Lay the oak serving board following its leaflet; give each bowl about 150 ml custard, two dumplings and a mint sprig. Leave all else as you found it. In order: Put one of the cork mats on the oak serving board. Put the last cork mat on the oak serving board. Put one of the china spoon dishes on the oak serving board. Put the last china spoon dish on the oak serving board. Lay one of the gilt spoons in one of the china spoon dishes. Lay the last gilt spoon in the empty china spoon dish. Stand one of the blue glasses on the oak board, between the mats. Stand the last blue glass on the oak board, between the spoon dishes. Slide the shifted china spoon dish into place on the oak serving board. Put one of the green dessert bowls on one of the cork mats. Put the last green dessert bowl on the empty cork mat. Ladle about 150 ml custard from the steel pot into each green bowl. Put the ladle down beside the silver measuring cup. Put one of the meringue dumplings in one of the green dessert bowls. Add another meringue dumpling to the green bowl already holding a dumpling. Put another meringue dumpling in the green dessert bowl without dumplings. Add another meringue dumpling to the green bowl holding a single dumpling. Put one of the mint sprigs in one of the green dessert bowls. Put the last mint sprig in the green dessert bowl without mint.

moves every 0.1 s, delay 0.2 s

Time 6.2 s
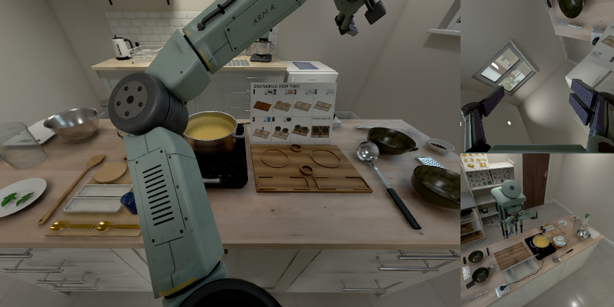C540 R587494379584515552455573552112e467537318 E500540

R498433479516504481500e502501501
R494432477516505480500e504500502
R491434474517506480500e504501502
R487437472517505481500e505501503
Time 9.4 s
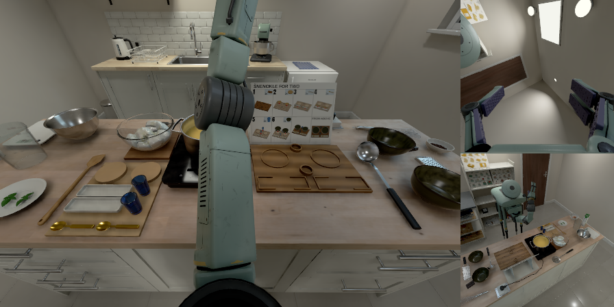C540 R482446328452465420480415549111e497541328 E500540

R466552531502507477500
R462552529501507476500
R459551525501507476500e503510505
R457551522501507475500e504509505
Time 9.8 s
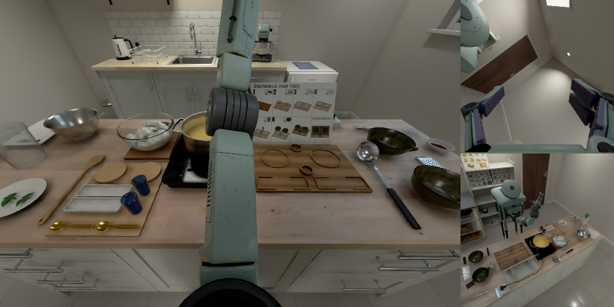C540 R469468342436485424459424550111e499546330 E500540

R456551520501507475500e506508503
R455551518501507475500e505505502
R456551516501506476500e503504501
R455553513502506475500e499502501
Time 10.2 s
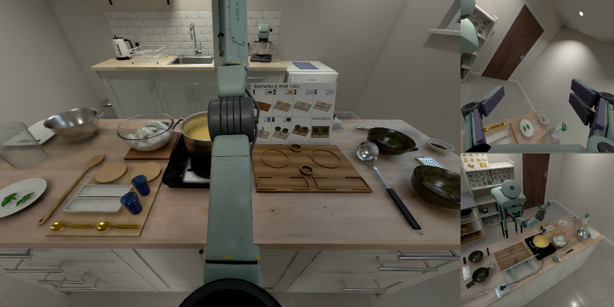C540 R451489350429509430440442554112e501550332 E500540

R455554511503507475500e495502501
R456554509504507475500e491502501
R457554507505506476500e488501500
R458556505506506476500
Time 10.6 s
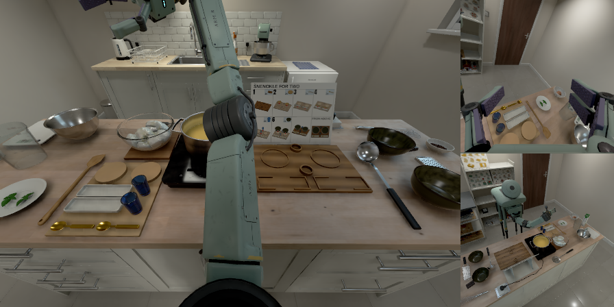C540 R433511355431536437428464559112e499551333 E500540

R460558504508506475500
R463557503509506476500
R465556502511505476500
R468556502512504477500
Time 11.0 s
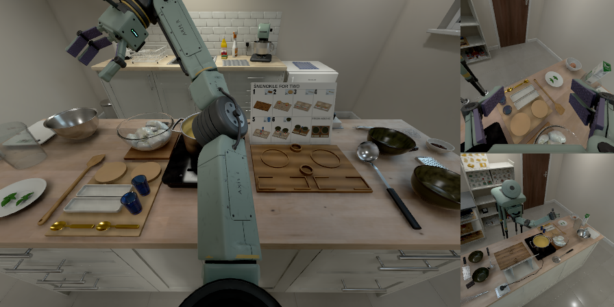C540 R416535357444563446423484562111e492553333 E500540

R470556501514504477500
R474553501515503479500
R475552501517502480500
R477548501518501481500
